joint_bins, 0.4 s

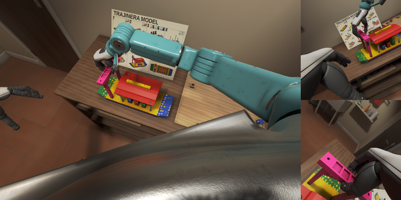R joints 57 9 -64 74 47 -58 3, 525 47 200, 4 1 -100, 62 79 3, 24, tips 16 27 124, 22 66 125, 5 66 125. L joints 2 53 8 113 83 -77 -12, 375 326 263, -16 -25 -96, -84 54 0, 96, tips 15 12 123, 21 -106 124, 4 -106 125. Torso joints 464. Base. Head -17 63. Camera 87 -19 681, 43 -13 -89, -30 -96 0

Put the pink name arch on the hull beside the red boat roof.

127 128 128 127 128 129 127 25 128 128 128 128 128 128 128 128 128 128 128 128 128 128 128 128 255 128 128 128 128 128 128 128 128 128 128 128 128 128 128 128
